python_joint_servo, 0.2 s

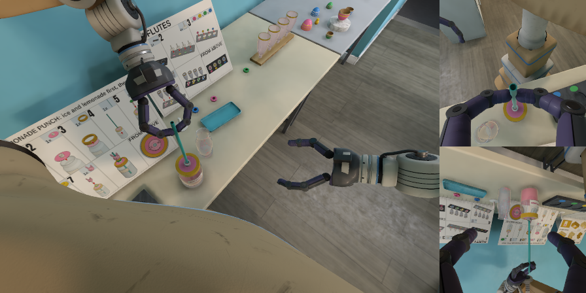R joints 57 51 -83 112 -31 11 -39, 324 -68 210, 0 87 -50, -100 0 0, 99, tips 0 -58 146, 0 57 146. L joints 89 57 -85 118 -70 41 125, 248 191 306, -41 -58 -71, -82 58 0, 3, tips 0 11 130, 0 -8 130. Torso joints 572. Base. Camera 77 24 662, 44 17 -88, 37 -93 0
right.servo_j([1.003, 0.882, -1.448, 1.955, -0.543, 0.194, -0.686])
right.gripper.move(0.099)
right.move_thumb(0.000, -0.058, 0.146)
right.move_index(0.000, 0.057, 0.146)
left.servo_j([1.558, 0.995, -1.476, 2.058, -1.230, 0.711, 2.175])
left.gripper.move(0.003)
left.move_thumb(0.000, 0.011, 0.130)
left.move_index(0.000, -0.008, 0.130)
torso.move(0.572)
base.move(0.000, 0.000, 0.000)

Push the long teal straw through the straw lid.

right.servo_j([1.002, 0.881, -1.449, 1.954, -0.543, 0.195, -0.686])
left.servo_j([1.550, 0.997, -1.488, 2.054, -1.223, 0.700, 2.163])
left.gripper.move(0.000)
left.move_thumb(0.000, 0.008, 0.128)
left.move_index(0.000, -0.004, 0.127)
